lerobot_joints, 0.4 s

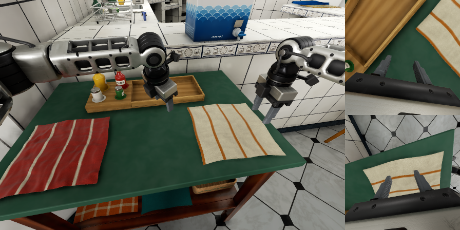R joints 91 25 -93 62 -87 88 -74, 570 -173 821, 0 0 -100, -93 -36 0, 60. L joints 91 40 -90 100 74 -81 26, 519 159 841, 33 0 -94, -55 -81 -19, 60. Torso joints 279. Base. Head 15 42. Camera 121 21 1159, 72 19 -67, 26 -97 0
{"right_j1.pos": 91.4, "right_j2.pos": 25.2, "right_j3.pos": -93.5, "right_j4.pos": 62.2, "right_j5.pos": -87.3, "right_j6.pos": 88.1, "right_j7.pos": -74.4, "right_grip.pos": 54, "left_j1.pos": 90.9, "left_j2.pos": 40.2, "left_j3.pos": -90.0, "left_j4.pos": 100.3, "left_j5.pos": 74.0, "left_j6.pos": -80.9, "left_j7.pos": 25.6, "left_grip.pos": 54, "t1.pos": 278.8, "forward.pos": 0.0, "left.pos": 0.0, "turn_left.pos": 0.0, "pan.pos": 14.9, "tilt.pos": 42.0}

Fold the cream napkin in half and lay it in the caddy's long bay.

{"right_j1.pos": 92.5, "right_j2.pos": 25.1, "right_j3.pos": -95.5, "right_j4.pos": 62.2, "right_j5.pos": -85.8, "right_j6.pos": 87.1, "right_j7.pos": -74.4, "right_grip.pos": 54, "left_j1.pos": 91.1, "left_j2.pos": 25.3, "left_j3.pos": -90.8, "left_j4.pos": 88.6, "left_j5.pos": 83.7, "left_j6.pos": -84.8, "left_j7.pos": 10.0, "left_grip.pos": 54, "t1.pos": 278.7, "forward.pos": 0.0, "left.pos": 0.0, "turn_left.pos": 0.0, "pan.pos": 14.7, "tilt.pos": 42.0}
